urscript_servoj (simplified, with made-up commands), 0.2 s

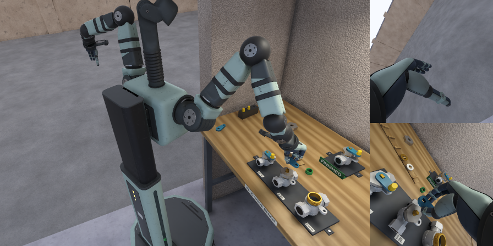R joints 153 20 -78 132 -53 4 -49, 285 -493 134, 0 -2 -100, 96 -27 1, 19, tips 11 22 105, 19 54 105, 5 53 105, -8 36 47. L joints 167 10 -115 111 -43 -23 -7, 73 629 319, 0 3 -100, -31 -95 -3, 81, tips 13 10 103, 18 -89 104, 3 -89 105, -11 -90 102. Torso joints 718. Base. Camera -436 -739 810, 52 63 -58, 74 -67 -7
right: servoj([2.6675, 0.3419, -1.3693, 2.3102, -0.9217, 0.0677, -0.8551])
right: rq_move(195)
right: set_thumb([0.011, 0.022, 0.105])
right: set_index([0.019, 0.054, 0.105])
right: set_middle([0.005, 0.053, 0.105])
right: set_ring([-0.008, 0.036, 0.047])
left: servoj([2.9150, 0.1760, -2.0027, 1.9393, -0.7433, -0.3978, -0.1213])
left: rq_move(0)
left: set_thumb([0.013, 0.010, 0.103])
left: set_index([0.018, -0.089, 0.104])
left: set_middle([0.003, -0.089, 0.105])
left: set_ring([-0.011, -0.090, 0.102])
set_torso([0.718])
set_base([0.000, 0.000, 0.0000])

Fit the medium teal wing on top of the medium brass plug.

right: servoj([2.6677, 0.4035, -1.4245, 2.3068, -0.9453, 0.0746, -0.9143])
right: rq_move(240)
right: set_thumb([0.013, 0.037, 0.101])
right: set_index([0.019, 0.048, 0.104])
right: set_middle([0.005, 0.045, 0.103])
right: set_ring([-0.008, 0.037, 0.047])
left: servoj([2.9143, 0.1769, -2.0023, 1.9416, -0.7429, -0.3949, -0.1230])
set_torso([0.719])
set_base([0.000, 0.000, 0.0002])
